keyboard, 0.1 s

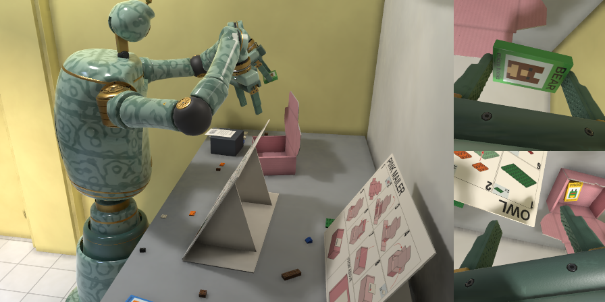R 68 374 1221, 25 95 19, -51 -4 86, 73. L 159 370 1622, 61 79 3, 4 -7 100, 84. Base. Camera 1495, 0 39 92, 100 1 0

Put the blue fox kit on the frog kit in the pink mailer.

R> a8 f1 s22 i3 e2 L> x2
